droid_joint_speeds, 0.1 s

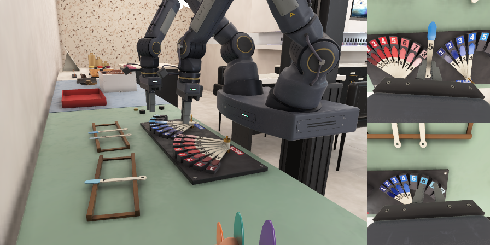R joints 2 37 4 110 -37 39 27, 431 -199 86, -1 1 -100, 7 -100 -1, 24. L joints -23 45 9 115 -48 36 65, 376 17 91, 8 -1 -100, -12 -99 0, 12. Torso joints 533. Base. Camera 701 832 330, -35 -90 -27, -93 36 1

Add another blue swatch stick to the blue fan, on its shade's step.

[0.09, 0.45, 0.09, -0.87, 0.09, 0.34, -0.16, 0.78, -0.57, 0.25, 0.00, -0.06, -0.03, -0.09, 0.63, 1.00, 0.020, 0.000, 0.000, 0.00]
